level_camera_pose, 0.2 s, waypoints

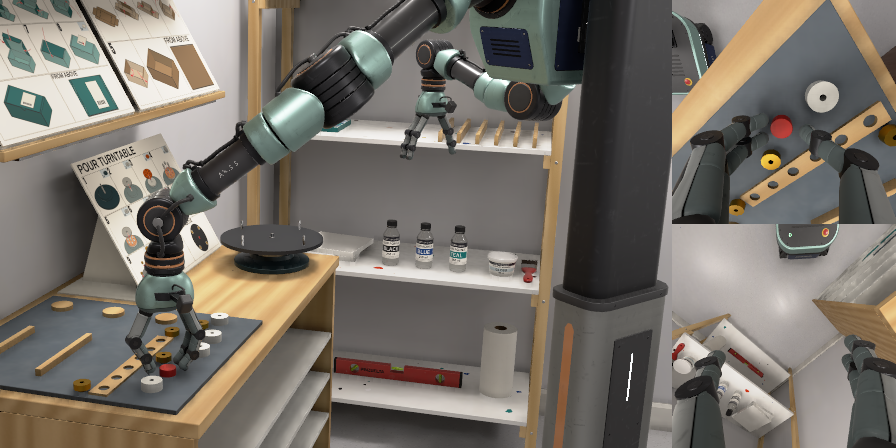R 243 368 2199, 0 100 0, -81 0 -58, 126, tips 0 -75 146, 12 74 147, -12 74 147. L -249 564 1313, 0 100 0, -85 0 -52, 33, tips 0 26 146, 12 -25 147, -12 -25 146. Base. Camera 595, 1 25 97, 100 -3 0
R561592800500600500419500442126t500500500i500500500m500500500 L438641578500600500415500448033t500500500i500500500m500500500 B500500500

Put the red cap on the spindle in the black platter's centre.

L438643578500600500415500448033m500501500
